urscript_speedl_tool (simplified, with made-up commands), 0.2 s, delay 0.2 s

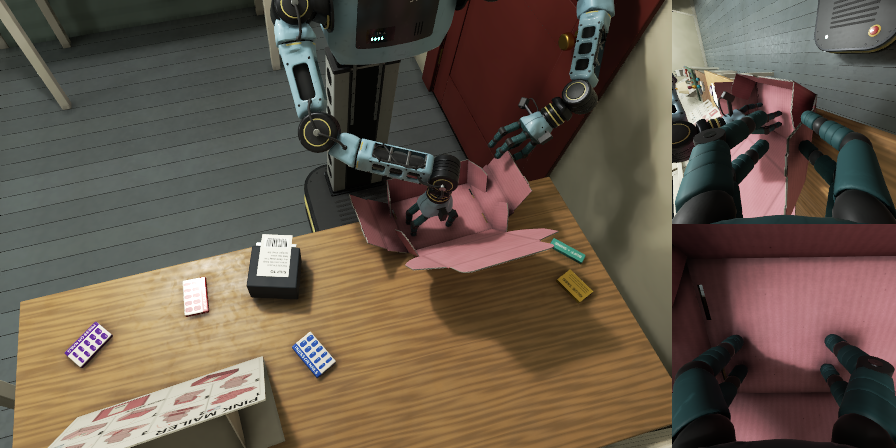R 256 1124 656, 0 100 0, 96 0 29, 84, tips 19 -50 131, 19 51 131, -19 50 131, -19 -50 131. L 436 1000 797, -70 68 -22, 65 74 20, 34, tips 19 25 131, 19 -25 131, -19 -25 131, -19 25 131. Base. Camera 1140, 0 87 50, 100 0 0

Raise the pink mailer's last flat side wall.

right: speedl(in_tool([0.000, 0.000, 0.000, 0.00, 0.00, 0.00]), a=5)
right: rq_move(66)
right: set_thumb([0.000, 0.000, 0.000])
right: set_index([0.000, 0.000, 0.000])
right: set_middle([0.000, 0.000, 0.000])
right: set_ring([0.000, 0.000, 0.000])
left: speedl(in_tool([0.000, -0.113, 0.137, 0.13, 0.00, 0.00]), a=5)
left: rq_move(177)
left: set_thumb([0.000, 0.000, 0.000])
left: set_index([0.000, 0.000, 0.000])
left: set_middle([0.000, 0.000, 0.000])
left: set_ring([0.000, 0.000, 0.000])
set_base([0.000, 0.000, 0.00])
